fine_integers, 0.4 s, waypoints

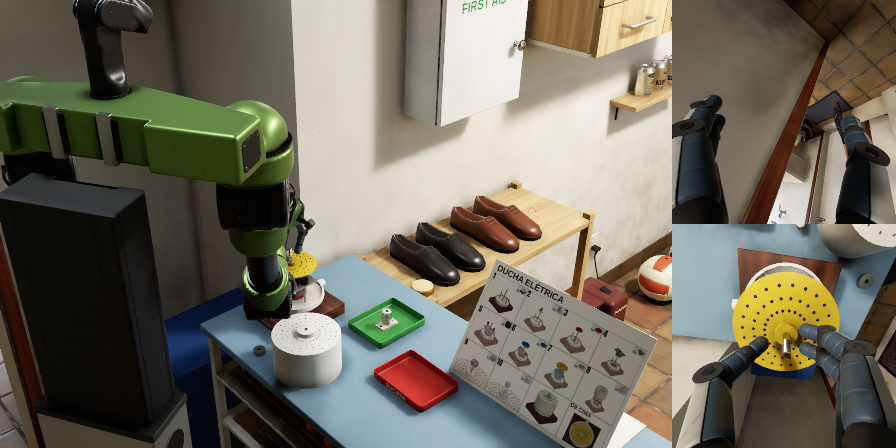R 622 -43 1050, 0 0 -100, -96 29 0, 33, tips 0 -26 145, 12 25 147, -12 24 146. L 532 686 1112, 33 34 -88, -94 6 -33, 126, tips 0 75 145, 12 -74 147, -12 -74 147. Base. Camera -994 -765 2129, 82 30 -49, 34 -94 -2
62157,-4339,104996,18740,-25163,-40,3289,0,-2568,14529,1152,2454,14651,-1151,2408,14626,53179,68598,111211,-18668,18698,100,12610,0,7518,14543,1152,-7410,14652,-1151,-7410,14652,0,0,0

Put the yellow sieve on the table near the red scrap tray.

62166,-4289,103356,18754,-25175,-25,3323,0,-2594,14534,1152,2479,14695,-1151,2403,14614,53184,68596,111193,-18662,18695,110,12610,0,7519,14543,1152,-7410,14652,-1151,-7410,14652,-1,-2,-1
